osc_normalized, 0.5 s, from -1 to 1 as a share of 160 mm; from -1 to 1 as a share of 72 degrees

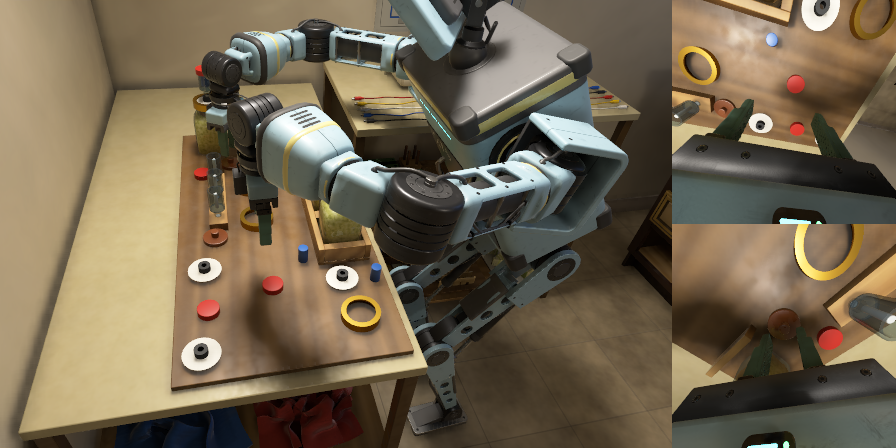R 592 -285 67, 1 1 -100, 51 86 1, 34. L 547 144 161, 0 1 -100, -1 100 1, 81. Base. Camera 595 833 735, -20 -74 -64, -97 22 5

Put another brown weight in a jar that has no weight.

[-0.004, 0.008, -0.183, 0.000, 0.000, 0.000, 0.38, 0.000, 0.000, 0.000, 0.000, 0.000, 0.000, -0.48, 0.000, 0.000, 0.000]
